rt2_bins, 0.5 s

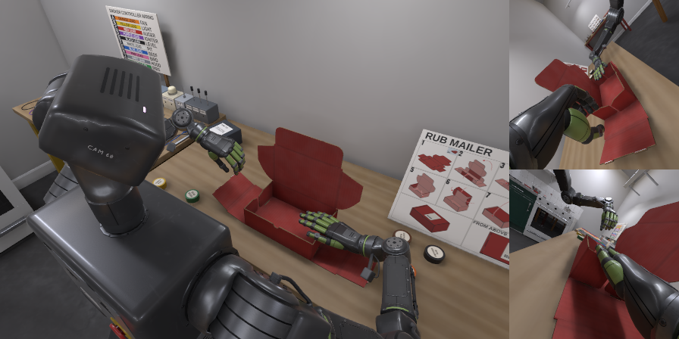R 450 -132 7, -7 55 -83, 10 83 54, 28, tips 52 106 74, 27 144 97, 4 154 102, -18 145 97, -39 123 84. L 465 210 148, 19 -28 -94, -5 96 -29, 31, tips 15 -24 124, 21 -70 125, 5 -69 125, -13 -70 121, -28 -73 109. Base. Camera -103 -349 797, 60 49 -64, 59 -80 -6

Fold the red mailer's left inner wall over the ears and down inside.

0 128 128 128 128 128 128 165 131 126 128 128 128 128 128 128 128 128 128 128 127 129 127 127 163 136 119 127 136 172 128 128 128 128 128 128 128 128 128 128 128 128 128 128 128 128 128 128
